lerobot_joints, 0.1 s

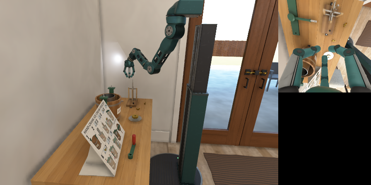R joints 46 28 94 17 -85 157, 438 -337 321, 1 0 -100, -94 33 0, 26, tips 0 -22 152, 18 11 152, -18 11 152. Torso joints 813. Base. Camera 182 1213 710, 10 -94 -33, -99 -11 1
{"j1.pos": 46.4, "j2.pos": 27.6, "j3.pos": 94.3, "j4.pos": 17.3, "j5.pos": -85.4, "j6.pos": 157.1, "grip.pos": 18, "thumb_x.pos": 0.0, "thumb_y.pos": -21.9, "thumb_z.pos": 152.3, "index_x.pos": 18.3, "index_y.pos": 10.5, "index_z.pos": 152.1, "middle_x.pos": -18.3, "middle_y.pos": 10.6, "middle_z.pos": 152.0, "t1.pos": 813.4, "forward.pos": 0.0, "left.pos": 0.0, "turn_left.pos": 0.0}

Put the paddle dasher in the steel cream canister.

{"j1.pos": 45.6, "j2.pos": 28.1, "j3.pos": 92.8, "j4.pos": 16.6, "j5.pos": -84.5, "j6.pos": 157.4, "grip.pos": 18, "thumb_x.pos": 0.0, "thumb_y.pos": -22.5, "thumb_z.pos": 152.6, "index_x.pos": 18.7, "index_y.pos": 11.0, "index_z.pos": 152.3, "middle_x.pos": -19.1, "middle_y.pos": 10.7, "middle_z.pos": 152.2, "t1.pos": 813.3, "forward.pos": -25.5, "left.pos": 0.6, "turn_left.pos": -2.9}
